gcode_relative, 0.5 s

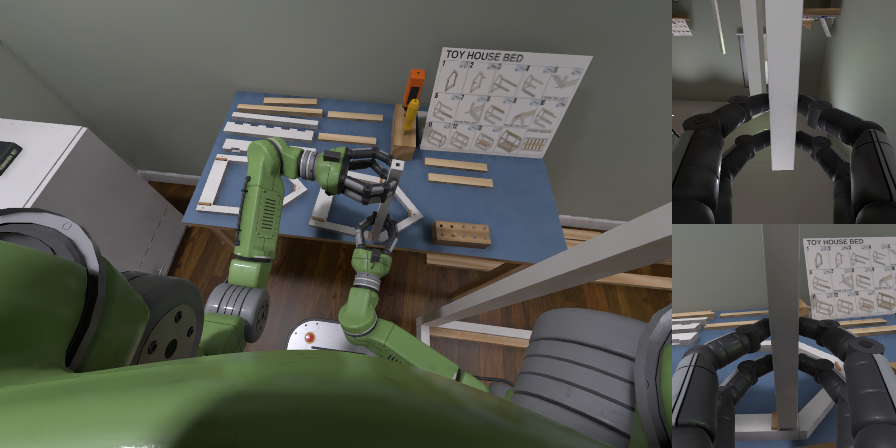R 412 -63 124, 99 -12 2, -12 -99 -1, 14, tips 18 -14 146, 18 16 146, -18 16 145, -18 -14 145. L 416 -60 297, -8 -100 0, 100 -8 2, 14, tips 18 14 145, 18 -16 146, -18 -16 146, -18 15 145. Base. Camera 91 8 736, 44 6 -90, 13 -99 0

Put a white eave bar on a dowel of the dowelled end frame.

T1 G91 G1 X-0.3 Y0.2 Z-3.4 A0.0 B0.0 C0.0 S0.0
T2 G91 G1 X-0.7 Y0.3 Z-3.4 A0.0 B0.0 C0.0 S0.1
